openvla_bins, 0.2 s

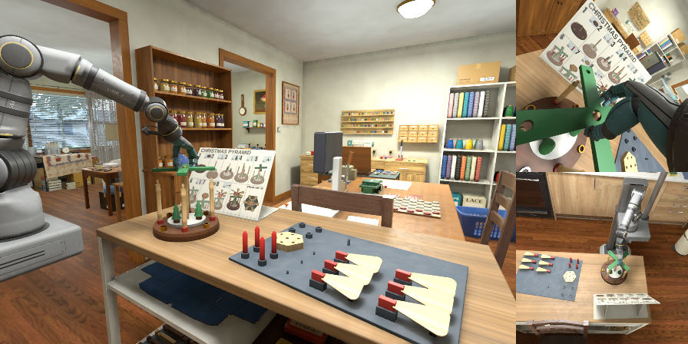R -253 -18 913, 1 99 16, 57 -14 81, 49, tips 12 9 105, 20 71 106, 5 71 106. Base. Camera 1190, 0 -99 -16

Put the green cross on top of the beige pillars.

128 132 129 128 128 128 107 128 128 128 128 128 128 128 128 128 128 128 128
